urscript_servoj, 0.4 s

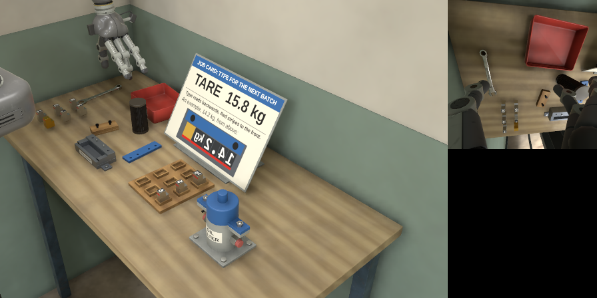R joints -48 56 -32 87 12 57 93, 612 243 136, 0 -12 -99, -16 -98 11, 132, tips 0 -80 177, 30 124 157, 0 76 178, -30 126 156. Torso joints 928. Base. Camera -291 -983 818, 63 54 -56, 65 -76 0
servoj([-0.8375, 0.9768, -0.5561, 1.5188, 0.2152, 0.9892, 1.6178])
rq_move(34)
set_thumb([0.000, -0.080, 0.177])
set_index([0.030, 0.124, 0.157])
set_middle([0.000, 0.076, 0.178])
set_ring([-0.030, 0.126, 0.156])
set_torso([0.928])
set_base([0.000, 0.000, 0.0000])

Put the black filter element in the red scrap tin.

servoj([-1.0562, 0.9143, -0.7211, 1.8338, 0.2160, 0.6570, 1.8041])
rq_move(83)
set_thumb([0.000, -0.068, 0.176])
set_middle([0.000, 0.056, 0.178])
set_ring([-0.030, 0.124, 0.156])
set_base([0.000, 0.000, 0.0003])
